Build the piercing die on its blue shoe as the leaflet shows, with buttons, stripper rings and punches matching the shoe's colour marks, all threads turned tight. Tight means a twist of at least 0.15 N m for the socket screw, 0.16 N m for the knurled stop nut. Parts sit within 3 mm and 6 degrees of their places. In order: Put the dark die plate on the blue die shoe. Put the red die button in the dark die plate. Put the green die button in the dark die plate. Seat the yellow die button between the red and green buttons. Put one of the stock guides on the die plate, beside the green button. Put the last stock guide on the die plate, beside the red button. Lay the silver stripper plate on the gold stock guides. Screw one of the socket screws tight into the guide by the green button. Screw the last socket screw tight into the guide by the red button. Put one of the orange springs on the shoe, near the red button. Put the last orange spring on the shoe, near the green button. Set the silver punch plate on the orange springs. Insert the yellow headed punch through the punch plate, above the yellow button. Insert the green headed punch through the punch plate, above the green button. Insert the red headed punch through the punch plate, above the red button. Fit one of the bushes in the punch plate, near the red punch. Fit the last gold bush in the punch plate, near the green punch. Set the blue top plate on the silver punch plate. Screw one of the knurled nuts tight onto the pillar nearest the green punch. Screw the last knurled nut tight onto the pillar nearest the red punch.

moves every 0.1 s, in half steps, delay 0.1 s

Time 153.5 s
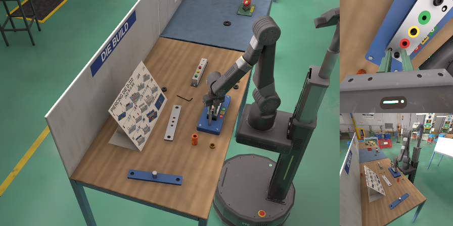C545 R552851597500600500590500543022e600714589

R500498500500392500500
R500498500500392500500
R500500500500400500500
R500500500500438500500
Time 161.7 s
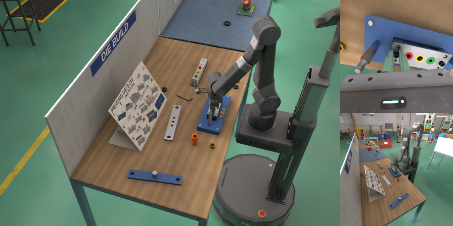C545 R552851596500600500502500600012e601714589

hold
R501500503500548500500
R501500503500594500500
R501500503500610500500
R502500501499610502500
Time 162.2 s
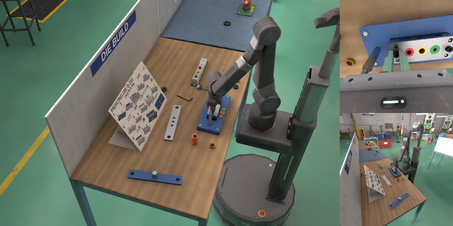C545 R552851597500600500555500584012e601714589

R500500500499610502500
R500500500500610500500
R500500500500610500500
R500500500499610502500
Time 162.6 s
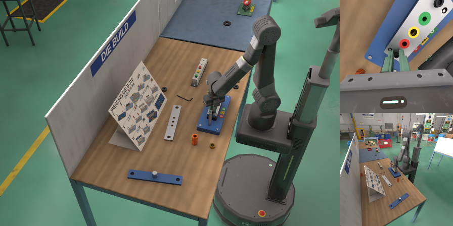C545 R552851597500600501596500526012e601714589

R498500499499612502500
R498500499499612502500
R497500501499610502500
R497500501499610502500
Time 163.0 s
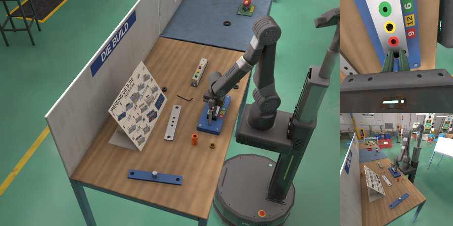C545 R552851597500600501578501437012e601714589

R497500501499610502500
R496500500499610502500
R496500500499610502500
R495498502499610502500
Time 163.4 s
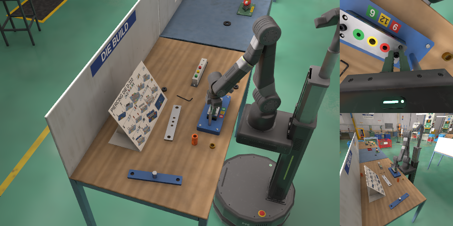C545 R552851596500600501506501400012e601714589

R496498502499612502500
R496498502499612502500
R496498502501610503500
R496498502501610503500
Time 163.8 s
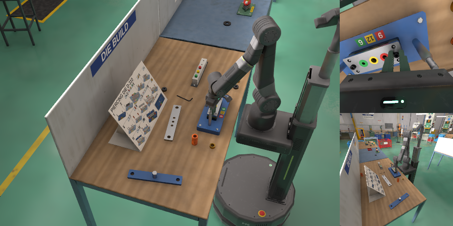C545 R552851596500600500430500429012e601714589

R495498504499610502500
R497498505499610502500
R497498505502612501500
R497498505502612501500
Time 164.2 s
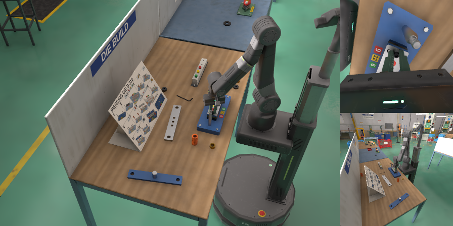C545 R552851596500600500400500505012e600714589

R498498503501610503500
R498498503501610503500
R500498504500610500500
R500498504500602500510
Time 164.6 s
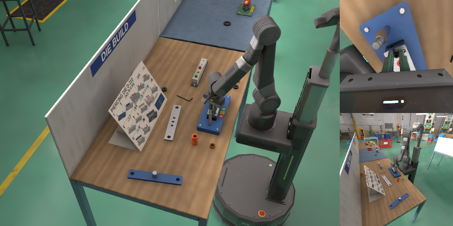C545 R552851596500600500437500577012e600714589

R500498504502564501500
R500498504502524501500
R501498503
R500500500500492500500
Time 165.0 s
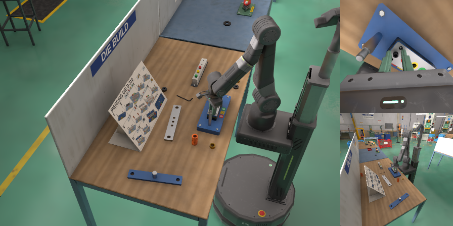C545 R552851597499600500462499592022e601714589

R500500500500452500500
R502500501500412500500
R502500501500394500500
R500500500500390500500
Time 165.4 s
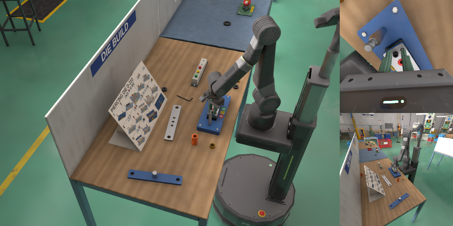C545 R552851597499600500425499567022e601714589

R500498500500388500500
R502498501500388500500
R502500501501390498500
R500500500503390499500
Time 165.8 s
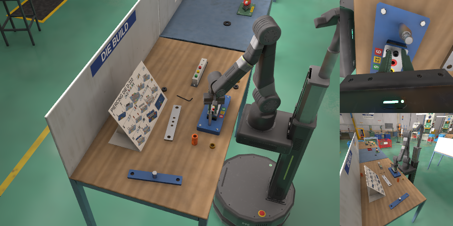C545 R552851597499600500401499489022e601714589

R500500500500390500500
R500500500500390500500
R500500500500390500500
R502500501500388500500
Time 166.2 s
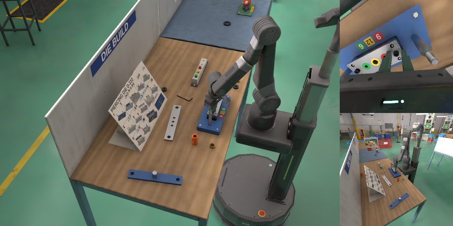C545 R552851597499600500450500413022e601714589

R502498501500388500500
R500498500503390499500
R500500500503390499500
R500500500500390500500
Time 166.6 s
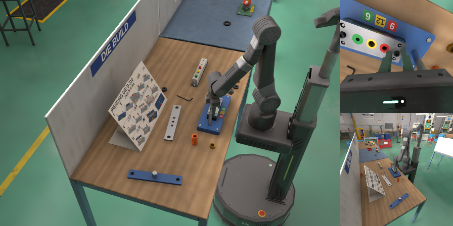C545 R552851597499600501521501402022e601714589

R502500501500390500500
R502500501500390500500
R500500500501390498500
R500500500501390498500
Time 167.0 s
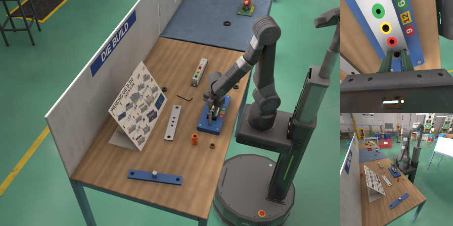C545 R552851597499600500587501450022e601714589

R500500500500388500500
R500498500500388500500
R502498501502390501500
R502500501500390500500
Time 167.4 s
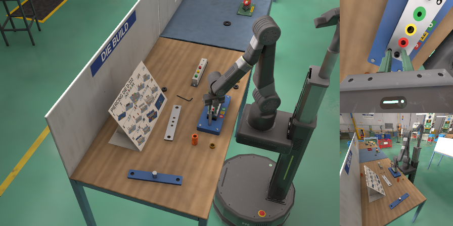C545 R552851597500600501591500541022e601714589

R500500500500390500500
R500500500500390500500
R502500501500390500500
R502500501500396500500
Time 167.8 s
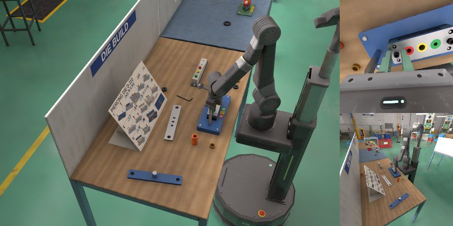C545 R552851597500600500531500595022e601714589

R500500500500436500500
R500498500500478500500
hold
R500500500500500500478
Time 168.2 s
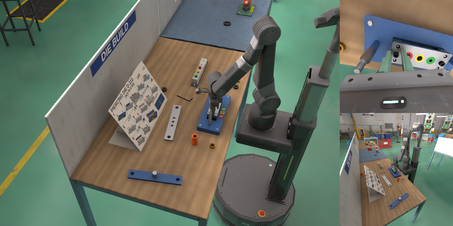C545 R552851597500600500502500600022e601714589

hold
hold
hold
hold
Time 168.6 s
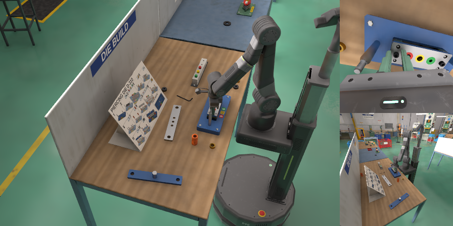C545 R552851596500600500502500600012e601714589

hold
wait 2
R501500503500546500500
R501500503500592500500
R501500503500610500500
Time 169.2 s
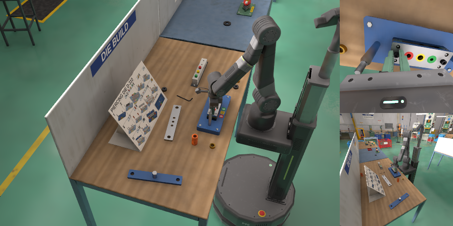C545 R552851596500600500526500597012e600714589

R502498501500612500500
R500498500500610500500
R500498500499610502500
R500498500499610502500
